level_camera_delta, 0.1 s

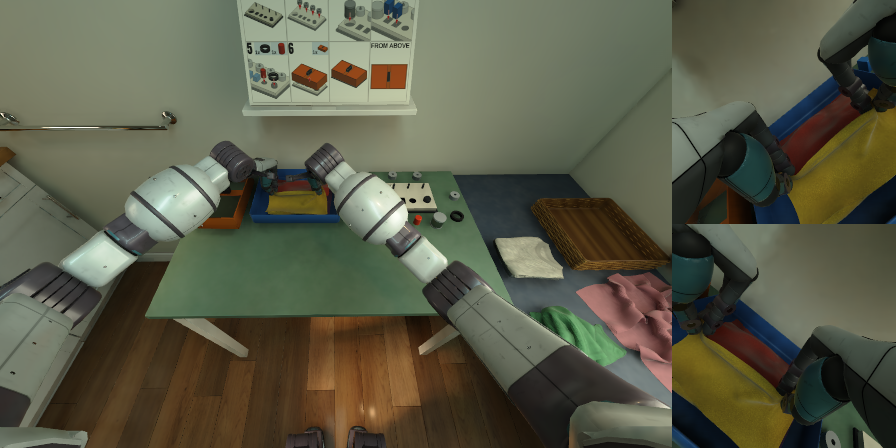R -72 617 637, -1 100 6, -17 -6 98, 0, tips 13 53 151, 27 63 155, 6 73 153. L -231 614 643, 1 100 6, -17 6 -98, 0, tips 18 -44 152, 29 -59 154, 6 -66 152. Base. Head 0 52. Camera 693, 0 79 61, 100 0 0

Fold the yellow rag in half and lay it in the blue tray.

R500507512500500500500t511521492i502481492m500495498 L500509515501500500500t506476491i500516493m500501499 B500500500
